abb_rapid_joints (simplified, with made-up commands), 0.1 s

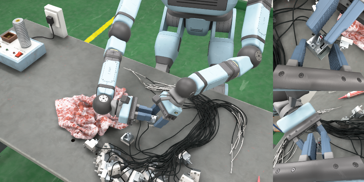R joints 66 4 -33 24 -70 87 -83, 817 -82 130, -11 97 -20, 98 8 -18, 15. L joints 57 0 -44 58 -128 62 -18, 795 -58 86, 37 -57 -73, -81 -59 4, 53. Torso joints 193. Camera 1585 116 1041, -68 -21 -70, -26 97 -4
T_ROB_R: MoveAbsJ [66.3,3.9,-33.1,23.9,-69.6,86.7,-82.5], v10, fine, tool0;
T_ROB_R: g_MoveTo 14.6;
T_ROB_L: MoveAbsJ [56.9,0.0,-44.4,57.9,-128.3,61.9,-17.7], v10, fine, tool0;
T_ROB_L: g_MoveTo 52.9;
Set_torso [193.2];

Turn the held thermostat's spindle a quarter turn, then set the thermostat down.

T_ROB_R: MoveAbsJ [66.7,5.1,-33.0,23.6,-69.2,88.0,-82.7], v150, fine, tool0;
T_ROB_L: MoveAbsJ [56.9,0.0,-44.4,58.0,-128.3,61.9,-17.6], v10, fine, tool0;
T_ROB_L: g_MoveTo 43.0;
